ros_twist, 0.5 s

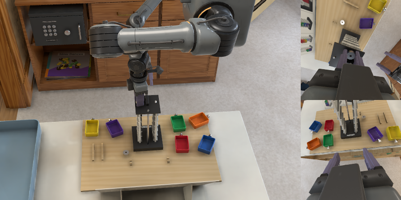R 244 -131 156, -5 71 -71, 100 7 0, 74. L 273 71 260, 0 0 -100, 16 -99 0, 24. Base. Camera 352 1223 1449, -8 -69 -72, -100 9 1

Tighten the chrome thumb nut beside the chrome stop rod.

right_twist: {linear: {x: 0.000, y: 0.000, z: 0.000}, angular: {x: 0.00, y: 0.00, z: 0.00}}
right_gripper: {position: 0.074}
left_twist: {linear: {x: 0.000, y: 0.000, z: 0.002}, angular: {x: 0.00, y: 0.00, z: 0.00}}
left_gripper: {position: 0.040}
cmd_vel: {linear: {x: 0.000, y: 0.000}, angular: {z: 0.000}}
